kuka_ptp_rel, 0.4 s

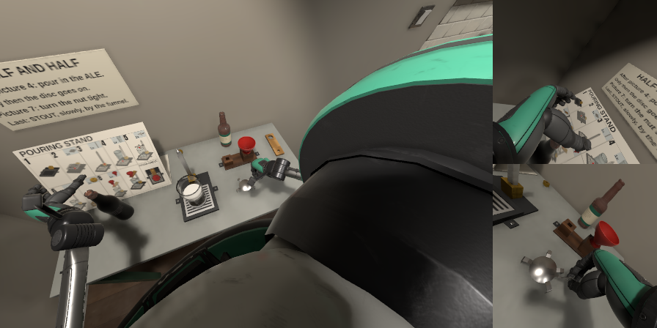R joints -32 37 -5 108 3 -39 44, 310 -338 45, 0 0 -100, 98 -21 0, 0, tips 15 40 124, 24 52 125, 6 52 125, -10 42 57, -22 42 52. L joints 0 18 -20 106 133 46 -35, 560 207 293, 90 -34 -26, -35 -94 -1, 88, tips 15 5 124, 21 -98 126, 4 -98 125, -13 -98 121, -28 -97 106. Torso joints 413. Base. Head -41 56. Camera 57 -47 710, 42 -37 -83, -66 -75 0

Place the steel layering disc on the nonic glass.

R: PTP_REL {A1 -0.62, A2 2.01, A3 1.83, A4 7.30, A5 2.47, A6 -6.71, A7 -0.15}
R: SET_ring({ring_x -0.9, ring_y 1.1, ring_z -0.9})
R: SET_little({little_x -0.5, little_y 0.8, little_z -1.2})
